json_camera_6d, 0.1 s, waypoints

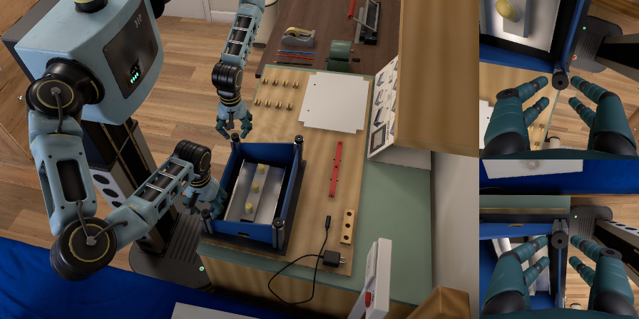R -87 128 1009, 9 60 79, -96 -15 23, 32, tips 18 -24 131, 19 24 131, -19 24 131, -19 -24 131. L -13 -90 1167, 9 60 79, -100 4 8, 32, tips 19 24 131, 19 -24 131, -19 -24 131, -19 23 131. Base. Camera 1793, -9 -60 -79
{"right": {"position": [-0.087, 0.128, 1.009], "rotation": [-0.258, 0.783, -0.566, -0.962, -0.153, 0.227], "gripper": 0.032, "thumb": [0.018, -0.024, 0.131], "index": [0.019, 0.024, 0.131], "middle": [-0.019, 0.024, 0.131], "ring": [-0.019, -0.024, 0.131]}, "left": {"position": [-0.013, -0.090, 1.167], "rotation": [-0.021, 0.799, -0.602, -0.996, 0.035, 0.082], "gripper": 0.032, "thumb": [0.019, 0.024, 0.131], "index": [0.019, -0.024, 0.131], "middle": [-0.019, -0.024, 0.131], "ring": [-0.019, 0.023, 0.131]}, "base": [0.000, 0.000, 0.000]}

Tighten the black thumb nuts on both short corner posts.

{"right": {"position": [-0.102, 0.131, 1.009], "rotation": [0.558, 0.631, -0.540, -0.825, 0.491, -0.279], "gripper": 0.032, "thumb": [0.018, -0.024, 0.131], "index": [0.019, 0.025, 0.130], "middle": [-0.019, 0.023, 0.131], "ring": [-0.019, -0.023, 0.131]}, "left": {"position": [-0.027, -0.085, 1.165], "rotation": [0.733, 0.503, -0.457, -0.674, 0.625, -0.394], "gripper": 0.031, "thumb": [0.019, 0.024, 0.131], "index": [0.019, -0.022, 0.131], "middle": [-0.019, -0.024, 0.131], "ring": [-0.019, 0.024, 0.131]}, "base": [0.001, 0.000, 0.001]}
